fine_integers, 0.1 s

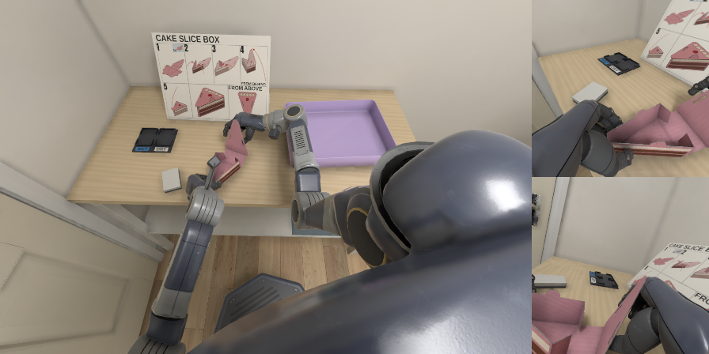R 599 -198 60, 19 58 -79, 75 43 50, 26, tips 15 18 124, 15 75 125, 6 43 74, -9 41 66, -21 39 59. L 485 -70 33, 31 -54 -79, -80 -59 9, 28, tips 16 -28 124, 21 -73 126, 4 -69 125, -13 -66 121, -27 -67 109. Base. Camera 93 -36 633, 46 -27 -85, -51 -86 0
59945,-19772,5964,-13006,-25750,-9777,2575,1456,1847,12443,1481,7525,12540,638,4319,7395,-948,4059,6630,-2119,3888,5944,48532,-7033,3326,23946,-11664,7631,2769,1633,-2804,12396,2076,-7287,12579,442,-6860,12526,-1263,-6588,12138,-2728,-6749,10944,0,0,0

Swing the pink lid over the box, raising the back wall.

59845,-19613,5967,-13082,-25746,-9766,2578,1474,1883,12442,1468,7519,12533,635,4320,7351,-950,4062,6590,-2100,3892,5922,48548,-7044,3314,23946,-11664,7629,2640,1664,-2863,12386,2102,-7263,12574,448,-6784,12524,-1261,-6595,12135,-2723,-6763,10944,4,6,-1
